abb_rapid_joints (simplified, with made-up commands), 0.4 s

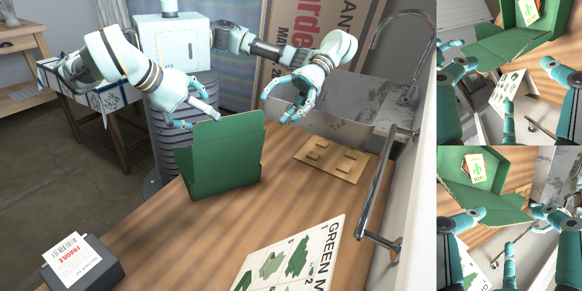R joints 92 21 -62 52 -104 119 94, 600 -63 1070, -16 70 -70, 14 72 68, 79, tips 0 -48 146, 41 24 147, -41 24 147. L joints 74 41 -46 80 -101 96 124, 600 165 1027, 17 -79 -60, -39 50 -77, 104, tips 0 60 147, 52 -30 147, -52 -30 147. Torso joints 281. Base. Camera 1099 -219 1362, -74 29 -60, 37 93 0
T_ROB_R: MoveAbsJ [92.3,21.1,-61.7,52.1,-103.7,119.2,93.7], v10, fine, tool0;
T_ROB_R: g_MoveTo 78.8;
T_ROB_R: Set_thumb [0.0,-47.9,146.5];
T_ROB_R: Set_index [40.8,23.7,146.7];
T_ROB_R: Set_middle [-40.9,23.6,146.5];
T_ROB_L: MoveAbsJ [74.0,41.3,-46.3,79.7,-101.1,96.4,124.0], v10, fine, tool0;
T_ROB_L: g_MoveTo 103.6;
T_ROB_L: Set_thumb [0.0,60.2,147.0];
T_ROB_L: Set_index [51.6,-29.9,147.1];
T_ROB_L: Set_middle [-51.6,-30.0,147.1];
Set_torso [280.9];
Set_base [0.0,0.0,0.0];

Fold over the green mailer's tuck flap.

T_ROB_R: MoveAbsJ [92.5,20.9,-61.9,51.5,-103.9,119.3,93.7], v10, fine, tool0;
T_ROB_R: g_MoveTo 79.4;
T_ROB_R: Set_index [41.5,23.8,146.7];
T_ROB_R: Set_middle [-41.1,23.9,146.5];
T_ROB_L: MoveAbsJ [72.4,39.1,-45.3,77.4,-100.5,94.2,126.1], v60, fine, tool0;
T_ROB_L: g_MoveTo 105.6;
T_ROB_L: Set_thumb [0.0,60.6,146.9];
T_ROB_L: Set_index [52.5,-30.2,147.1];
T_ROB_L: Set_middle [-52.3,-30.3,147.0];
Set_base [-0.1,0.1,0.0];
